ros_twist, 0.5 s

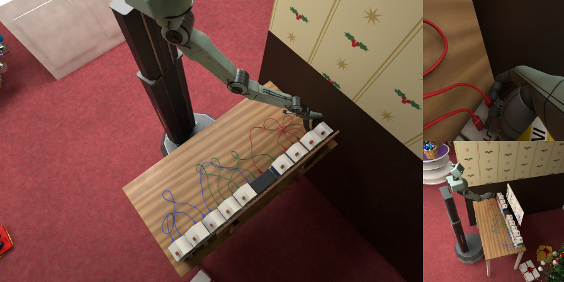R 739 290 35, 61 -36 -71, 28 93 -23, 0, tips 22 42 127, 32 67 130, 8 54 76, -13 52 68. Base. Camera 691 -550 1485, -26 28 -92, 80 60 -4

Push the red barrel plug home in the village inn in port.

twist: {linear: {x: 0.007, y: -0.002, z: 0.004}, angular: {x: -0.05, y: -0.16, z: -0.10}}
gripper: {position: 0.000}
thumb: {thumb_x: 0.004, thumb_y: 0.002, thumb_z: -0.001}
index: {index_x: -0.001, index_y: 0.002, index_z: 0.000}
middle: {middle_x: 0.000, middle_y: 0.000, middle_z: 0.000}
ring: {ring_x: 0.000, ring_y: 0.000, ring_z: 0.000}
cmd_vel: {linear: {x: 0.000, y: 0.000}, angular: {z: 0.000}}
